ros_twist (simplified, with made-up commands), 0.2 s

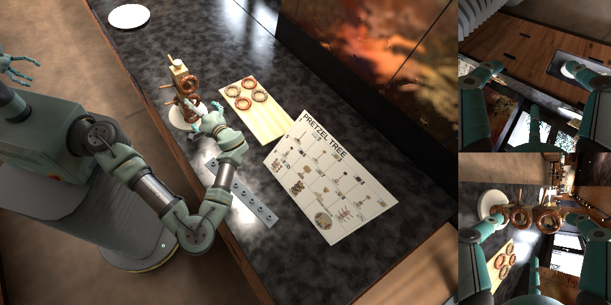R 297 -393 1166, 63 71 -30, 56 -16 81, 112, tips 0 -64 147, 56 32 147, -56 31 147. L 418 535 990, 21 -66 -72, 15 75 -64, 112, tips 0 64 147, 56 -32 147, -56 -32 147. Base. Camera -240 -648 1888, 48 12 -87, 26 -96 1

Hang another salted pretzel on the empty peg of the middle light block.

right_twist: {linear: {x: -0.001, y: -0.001, z: 0.000}, angular: {x: 0.00, y: 0.00, z: 0.00}}
right_gripper: {position: 0.112}
right_thumb: {thumb_x: 0.000, thumb_y: 0.000, thumb_z: 0.000}
right_index: {index_x: 0.000, index_y: 0.000, index_z: 0.000}
right_middle: {middle_x: 0.000, middle_y: 0.000, middle_z: 0.000}
left_twist: {linear: {x: 0.000, y: 0.000, z: 0.000}, angular: {x: 0.00, y: 0.00, z: 0.00}}
left_gripper: {position: 0.112}
left_thumb: {thumb_x: 0.000, thumb_y: 0.000, thumb_z: 0.000}
left_index: {index_x: 0.000, index_y: 0.000, index_z: 0.000}
left_middle: {middle_x: 0.000, middle_y: 0.000, middle_z: 0.000}
cmd_vel: {linear: {x: 0.003, y: 0.052}, angular: {z: -0.37}}
